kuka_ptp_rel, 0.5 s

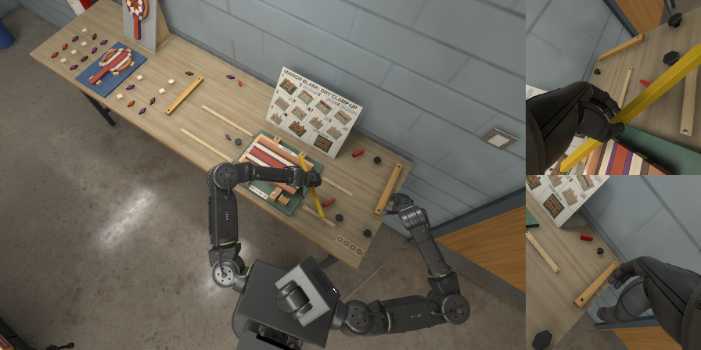R joints 80 68 -64 115 67 -81 45, 523 -291 231, -1 0 -100, 100 -1 -1, 41, tips 13 13 105, 20 66 105, 5 66 106, -8 33 56, -18 33 50. L joints 113 28 -125 103 81 -30 27, 543 32 127, 10 7 -99, -60 80 0, 11, tips 13 -28 104, 20 -52 105, 5 -52 105, -9 -36 47, -18 -36 43. Torso joints 735. Base. Camera 23 65 1355, 37 14 -92, 34 -94 0

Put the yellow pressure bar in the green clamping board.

R: PTP_REL {A1 -0.11, A2 0.07, A3 -0.04, A4 0.03, A5 -0.07, A6 0.14, A7 0.01}
L: PTP_REL {A1 -17.45, A2 13.52, A3 15.01, A4 11.59, A5 -43.95, A6 -8.71, A7 32.83}
L: GRIP(0.0)
SET_torso({t1 0.9})
